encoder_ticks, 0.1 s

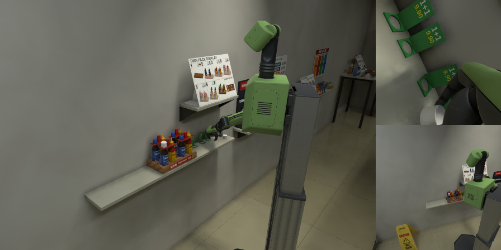R joints -25 56 87 -36 42, 357 -594 49, -4 -48 -88, 97 -23 8, 17, tips 15 23 124, 15 67 125, 7 43 66, -10 41 58. Torso joints 822. Base. Camera 81 1209 844, 23 -91 -36, -97 -25 2
1761,2685,3037,1636,2526,17,15,23,124,15,67,125,7,43,66,-10,41,58,822,0,0,2048

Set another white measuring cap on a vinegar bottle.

1796,2648,3094,1627,2432,2,16,37,121,16,55,122,7,43,63,-10,42,57,822,0,0,2048
